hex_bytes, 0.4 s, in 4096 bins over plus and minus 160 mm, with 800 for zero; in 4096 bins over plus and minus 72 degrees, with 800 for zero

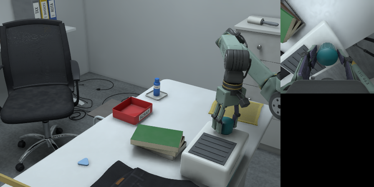R 310 564 885, 0 100 0, 94 0 35, 61. Base. Camera 694, 0 45 90, 100 -1 0

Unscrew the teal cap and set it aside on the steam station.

8028028097F97FFD517DF800800800
